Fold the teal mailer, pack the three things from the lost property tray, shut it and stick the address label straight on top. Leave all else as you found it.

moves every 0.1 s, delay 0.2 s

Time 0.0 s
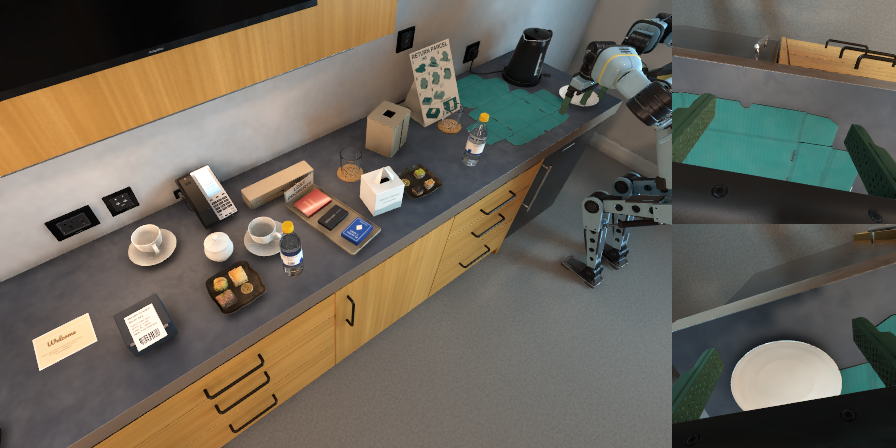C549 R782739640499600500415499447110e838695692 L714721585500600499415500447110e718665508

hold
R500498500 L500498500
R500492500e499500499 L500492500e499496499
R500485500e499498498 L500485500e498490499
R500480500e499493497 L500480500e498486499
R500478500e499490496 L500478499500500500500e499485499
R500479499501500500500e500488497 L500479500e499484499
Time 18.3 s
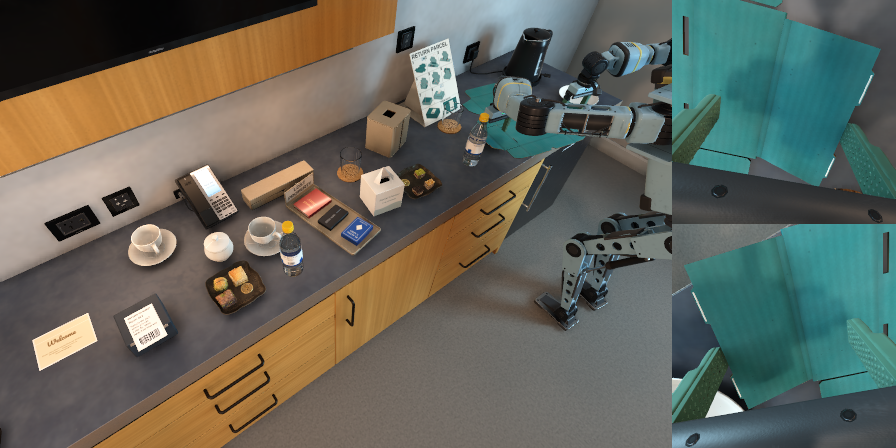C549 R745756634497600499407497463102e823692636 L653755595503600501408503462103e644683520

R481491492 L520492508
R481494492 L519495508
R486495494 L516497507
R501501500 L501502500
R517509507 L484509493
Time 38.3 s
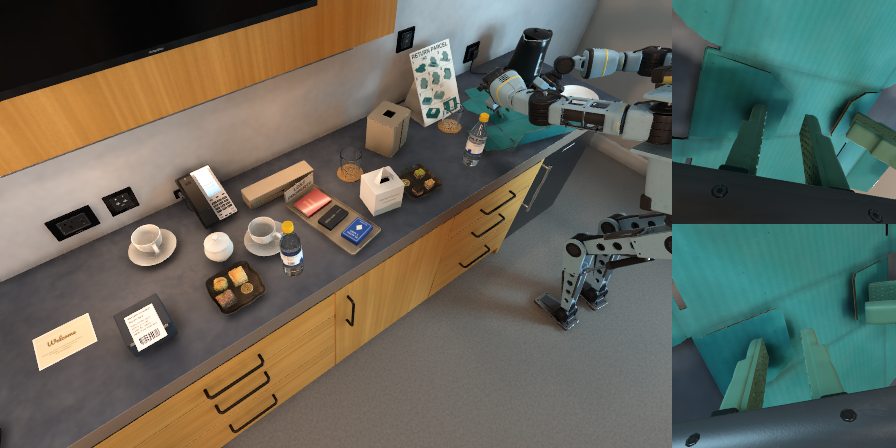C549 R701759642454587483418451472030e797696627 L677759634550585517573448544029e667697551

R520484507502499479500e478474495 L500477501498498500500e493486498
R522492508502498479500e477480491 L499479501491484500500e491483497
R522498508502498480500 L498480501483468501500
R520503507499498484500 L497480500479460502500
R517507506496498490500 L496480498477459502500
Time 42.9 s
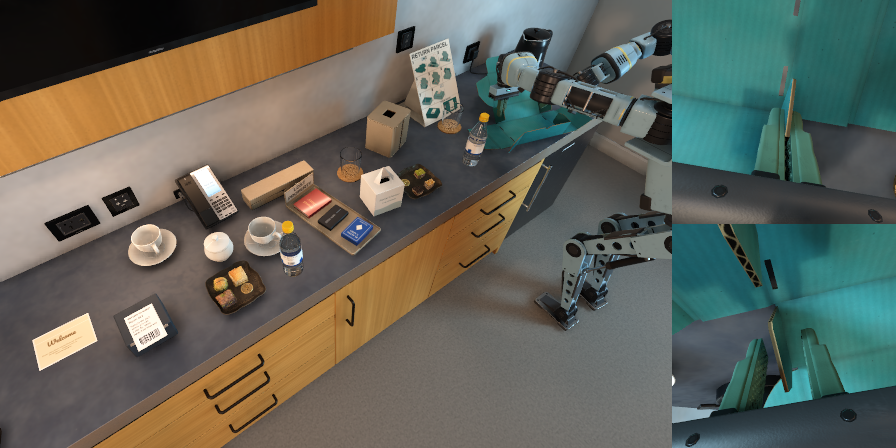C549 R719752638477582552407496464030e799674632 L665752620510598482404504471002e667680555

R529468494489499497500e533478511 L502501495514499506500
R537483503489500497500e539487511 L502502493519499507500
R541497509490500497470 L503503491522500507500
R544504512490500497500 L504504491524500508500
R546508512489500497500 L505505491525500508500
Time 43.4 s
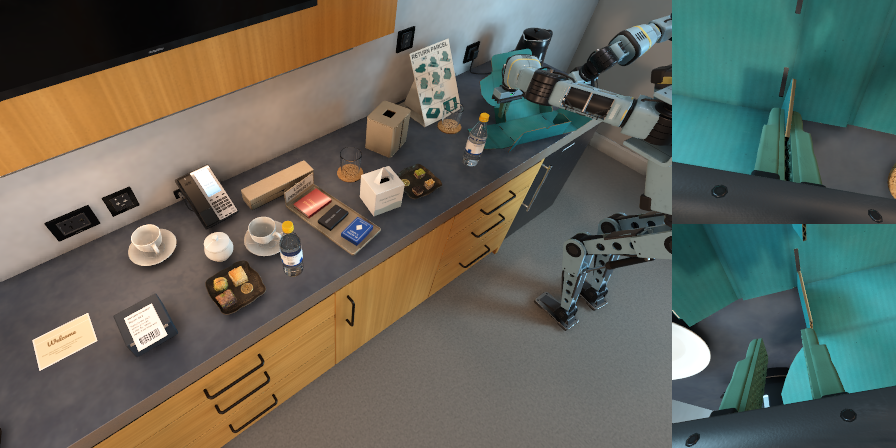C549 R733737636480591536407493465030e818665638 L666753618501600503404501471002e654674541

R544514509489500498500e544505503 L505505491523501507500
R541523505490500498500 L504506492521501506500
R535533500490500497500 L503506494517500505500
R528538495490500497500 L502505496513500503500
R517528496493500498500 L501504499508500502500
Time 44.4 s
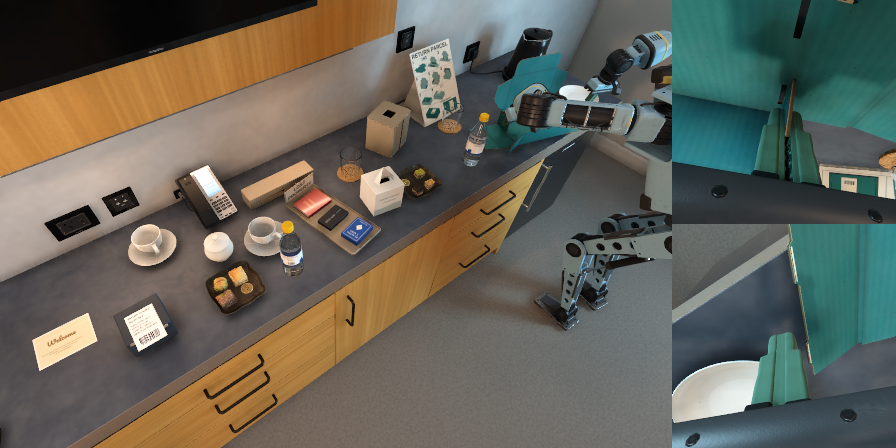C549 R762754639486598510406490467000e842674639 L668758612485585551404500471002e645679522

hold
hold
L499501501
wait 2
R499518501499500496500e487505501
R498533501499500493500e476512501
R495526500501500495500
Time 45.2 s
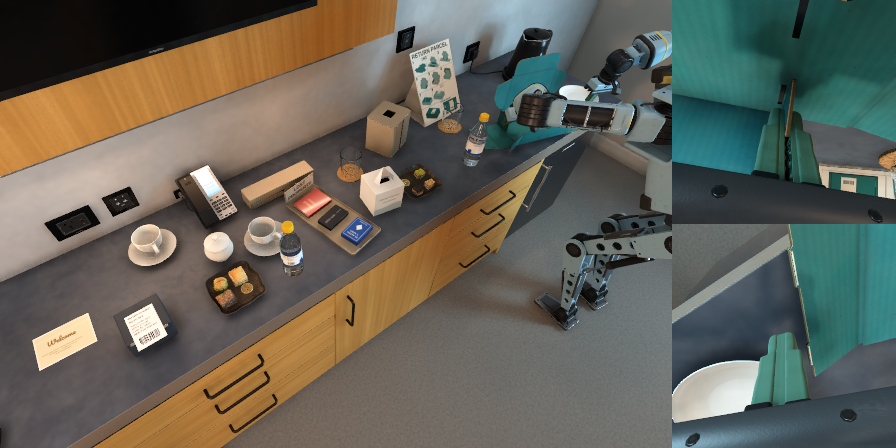C549 R762755639486599510406490467000e840675639 L668757612485585551404500471002e645679522

R490505500502500502500 L500501500
R485484497500499508500
R481469494497499513500
R475463492495498515500
R471464491495498515500e507492500
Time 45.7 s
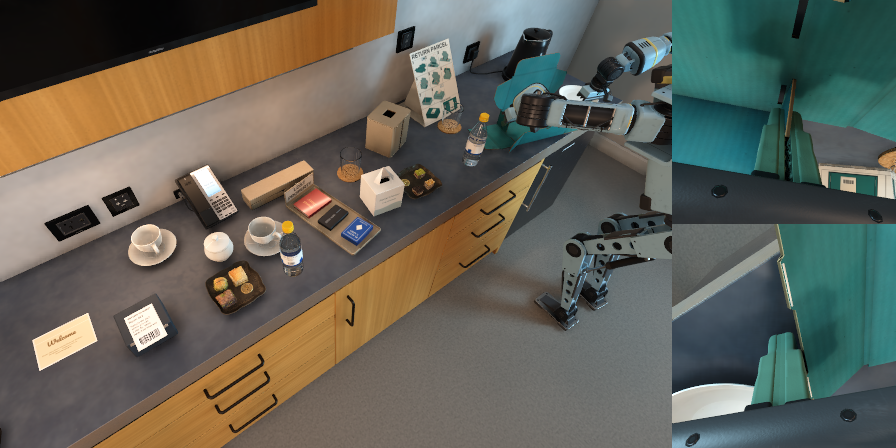C549 R757759639484598509407488466000e838676639 L668758612484584551404500471002e645679522

R468468488495498514500e499493500
R468472487496498512500e494495501
R469480487496498511500e493500501
R470488489496498511520e489507500
R468496491497499510500e486508500
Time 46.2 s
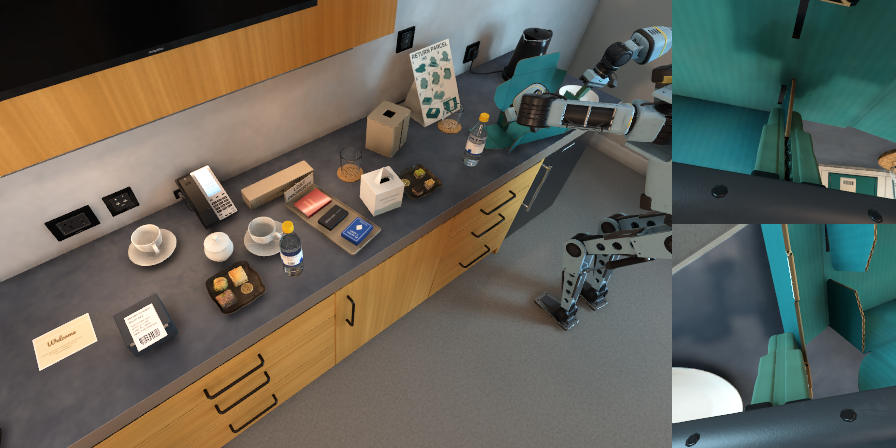C549 R741742633460592500414463465000e837674639 L668758612485584552404500471002e644680522

R469505491497499508540
R471512491497499506500
R475515492498500506532
R482513493499502504500
R488509494499504502509
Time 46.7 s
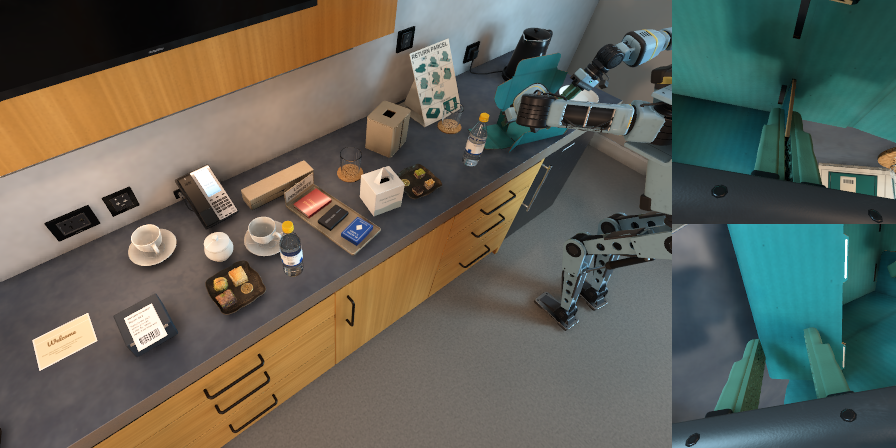C549 R725742628447584494422448466047e829680639 L668758612484584551404500471002e644680522

R490507495498505500500
R490506495499505499503
R493505497503504497500
R498506499506503494500e486492499
R499505500508502493500
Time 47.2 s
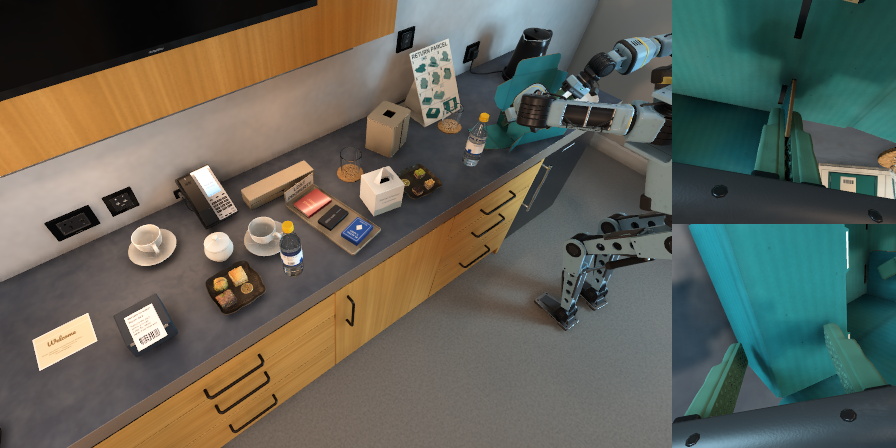C549 R719746625445583496421446473066e823683638 L668758612484584551404500471002e644680522

R500505501509503492496
R500507501509503492500
R500508501510503492496
R500508502511503492500
R501508502511503492496
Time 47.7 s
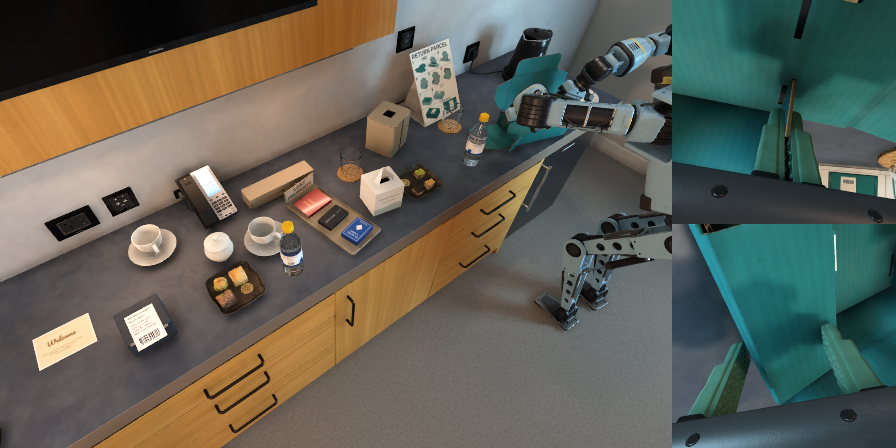C549 R718749625456589512413461470059e813679637 L668758612484584551404500471002e644679522

R501509502510502493500
R502509503509501494494
R502509503509501494500
R502509503509502494493e482498493
R503508503508501495500
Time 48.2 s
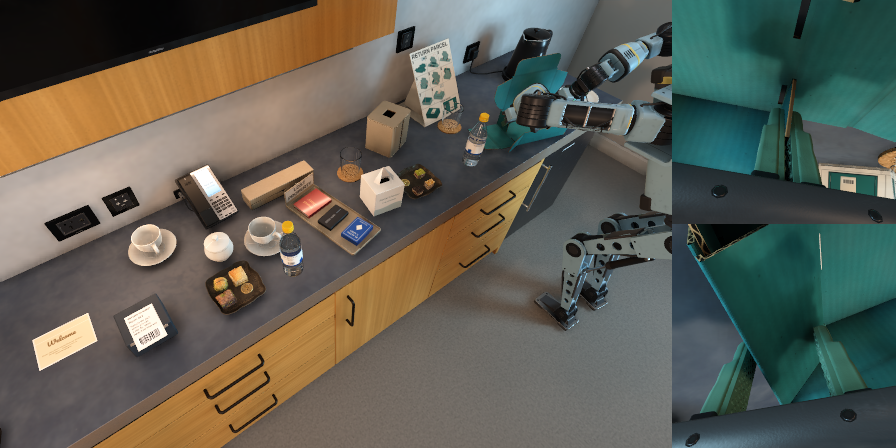C549 R719754626468590531408479468049e804679634 L668758612484584551404500471002e644680522

R503507503507501496492
R504508504507501496500
R504509504507501497490
R506508506507500495500
R508506507507500493490
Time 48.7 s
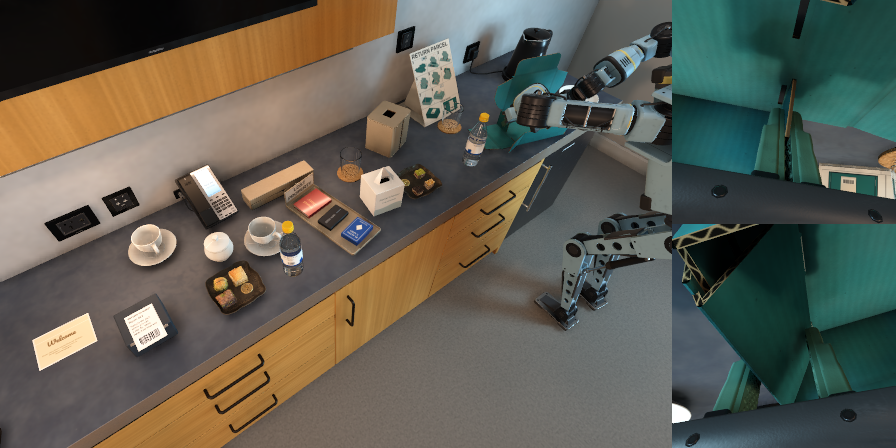C549 R720756627476586545406490467034e798679631 L668758612484584551404500471002e645679522

R507503507504501494490
R506501504501501497490
R504501503501501498490
R503501502501501498490
R503501502500501498490
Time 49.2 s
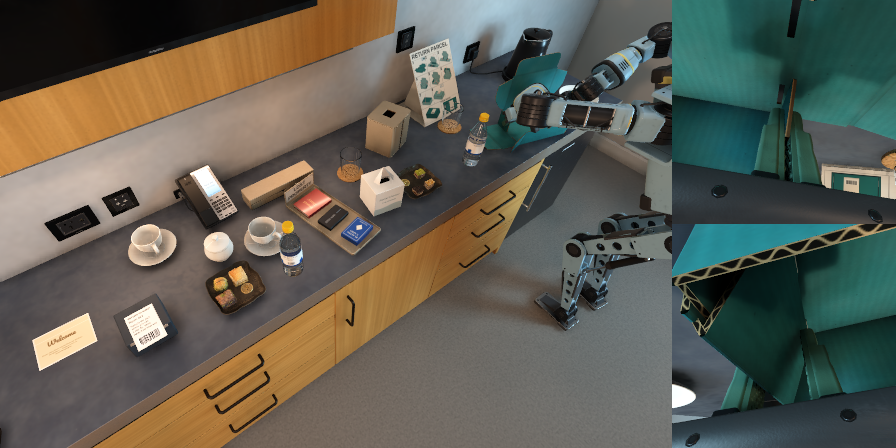C549 R722756628480584551406498466028e796678630 L669758612485584552404500473002e645679522

R502501501500501498490
R502501501500501498490
R501501500500501499490
R501501500500501499490
R500501500501501499490
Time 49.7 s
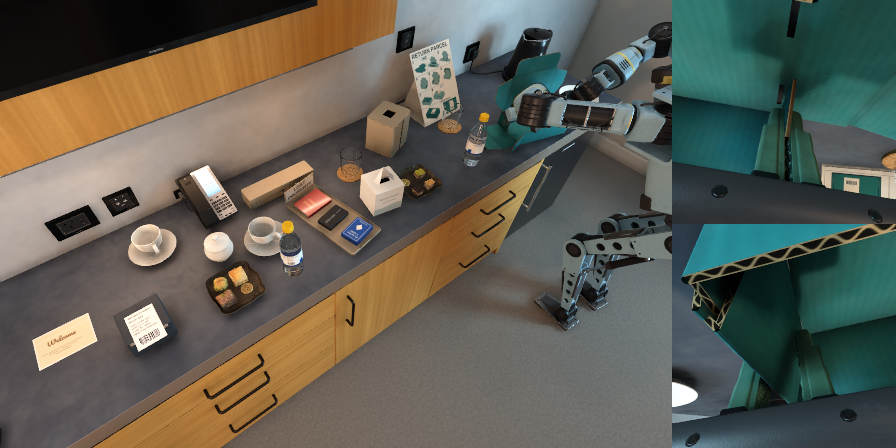C549 R722756629481584551406499466020e797678631 L669758612485584552404500472002e645679522

R500501501501501499491
R500501501500501499492
R500501501500501499492
R500501500501501499493
R500501500501501499494
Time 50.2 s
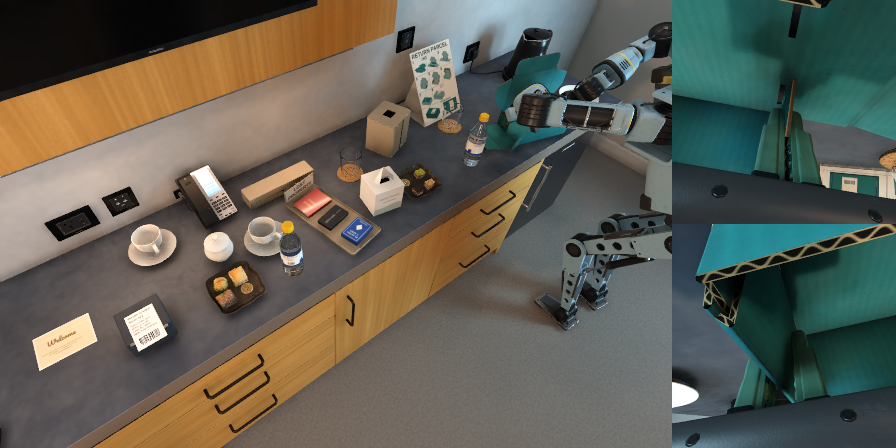C549 R723756629481584551406499467013e797678631 L668758612485584551404500472002e645679522

R499501501501501499494
R499500501500501499494
hold
hold
R497502500
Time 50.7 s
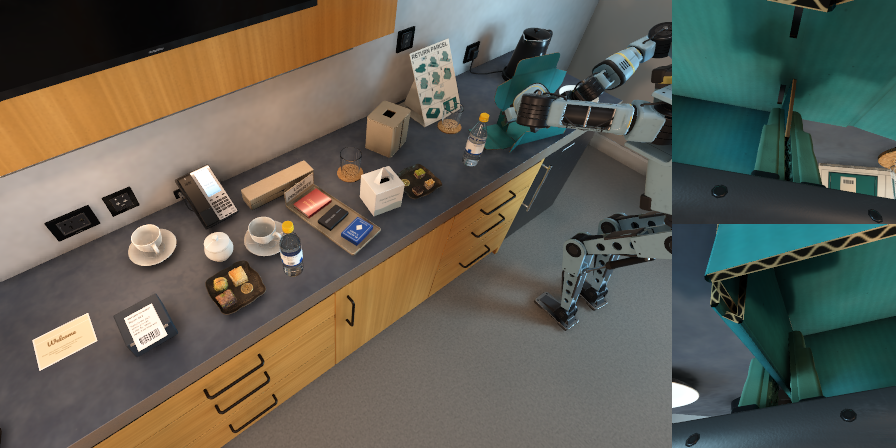C549 R723756629481584551406499467010e797678631 L668758612484584551404500471002e645679522

R494503499501501499511
R493503498e490500495
R494504498501501499521e490500495
R495508499500500500500
R498512500
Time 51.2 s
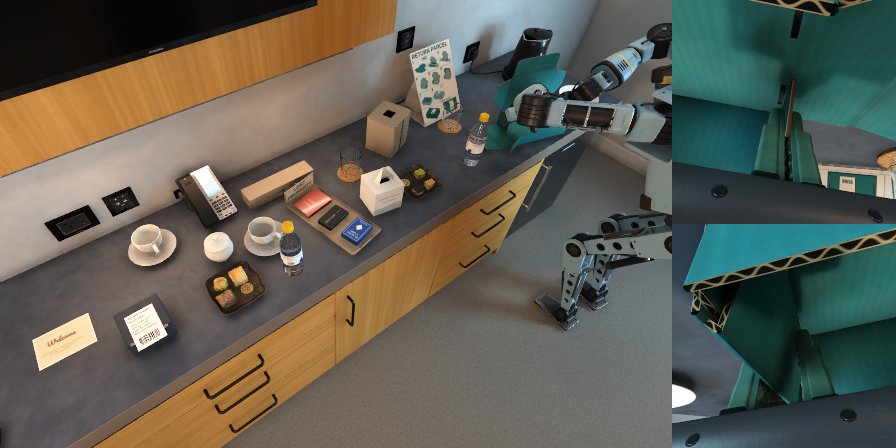C549 R721757628482584551406499467029e794678629 L668758612484584551404500471002e644680522

R500512500
R501510500
R501508500
hold
R504506502
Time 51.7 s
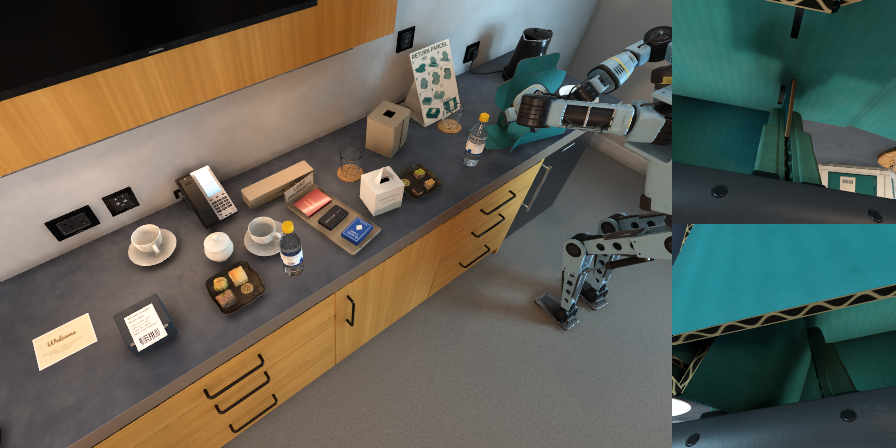C549 R720761628482584551406500467040e793681628 L668758612484584551404500471002e644680522

R507505503501500500486
R509502504
R509500504502500501490
R507498504502500501490
R505498503502500501490
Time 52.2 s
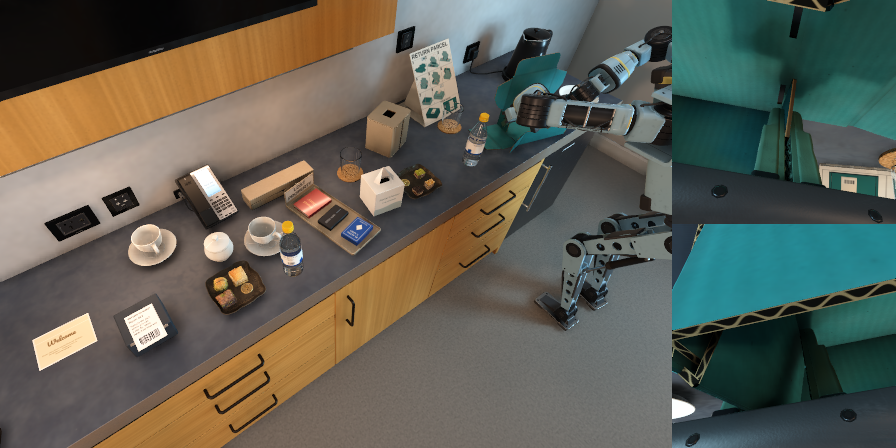C549 R722761628483585550406500467025e795681630 L668758612485584552404500472002e644680522

R503499502502500500490
hold
hold
R500500501502500500494
R500500501501500500494
